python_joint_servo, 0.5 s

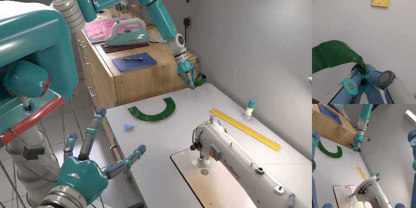R joints 37 26 -12 95 115 -78 32, 440 -76 1065, -19 98 -7, 98 19 2, 126, tips 0 -73 123, 72 0 123, 0 72 123, -72 0 123. L joints 92 91 -147 91 19 12 -144, 419 590 825, 51 -13 -85, 40 -84 36, 0, tips 0 5 126, 7 0 128, 0 -7 128, -6 0 128. Torso joints 440. Camera 668 -322 1394, -35 73 -59, 90 43 0
right.servo_j([0.650, 0.460, -0.214, 1.659, 2.012, -1.354, 0.555])
right.gripper.move(0.126)
right.move_thumb(0.000, -0.073, 0.123)
right.move_index(0.072, 0.000, 0.123)
right.move_middle(0.000, 0.072, 0.123)
right.move_ring(-0.072, 0.000, 0.123)
left.servo_j([1.610, 1.592, -2.572, 1.585, 0.332, 0.215, -2.517])
left.gripper.move(0.000)
left.move_thumb(0.000, 0.005, 0.126)
left.move_index(0.007, 0.000, 0.128)
left.move_middle(0.000, -0.007, 0.128)
left.move_ring(-0.006, 0.000, 0.128)
torso.move(0.440)

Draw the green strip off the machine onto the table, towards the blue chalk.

left.servo_j([1.579, 1.604, -2.528, 1.582, 0.251, 0.214, -2.449])
left.move_thumb(0.000, -0.017, 0.111)
left.move_index(-0.028, 0.000, 0.106)
left.move_middle(0.000, 0.028, 0.106)
left.move_ring(0.027, 0.000, 0.106)
